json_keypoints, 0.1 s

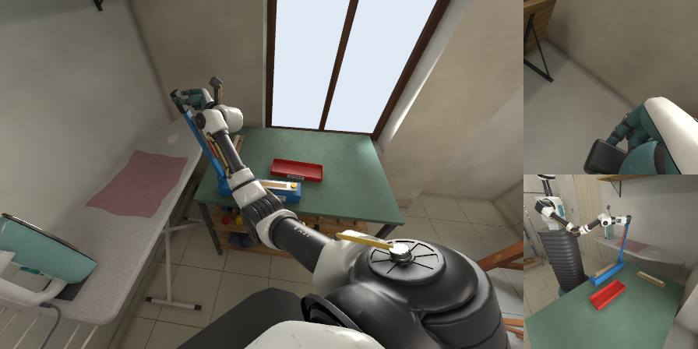R 765 -163 489, 64 77 -1, 77 -64 -1, 20, tips 16 22 124, 14 69 126, 6 45 62, -10 43 55, -22 42 51. Base. Head -33 46. Camera 62 -47 792, 58 -37 -73, -54 -84 0
{"arm": {"points": [688.6, -255.0, 489.4, 749.9, -149.9, 488.7, 780.9, -175.8, 488.5], "thumb": [15.8, 21.7, 124.3], "index": [14.4, 68.7, 125.6], "middle": [6.3, 45.3, 62.4], "ring": [-10.0, 43.3, 55.5], "little": [-21.9, 41.9, 50.8]}, "base": [0.0, 0.0, 0.000], "head": [-0.569, 0.808]}

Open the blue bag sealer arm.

{"arm": {"points": [688.4, -255.8, 487.5, 755.6, -155.7, 486.5, 775.1, -172.0, 486.3], "thumb": [15.8, 32.7, 122.3], "index": [16.4, 56.7, 122.6], "middle": [6.3, 45.0, 62.7], "ring": [-10.2, 43.6, 55.3], "little": [-21.4, 41.4, 51.2]}, "base": [-0.1, -0.1, 0.000]}
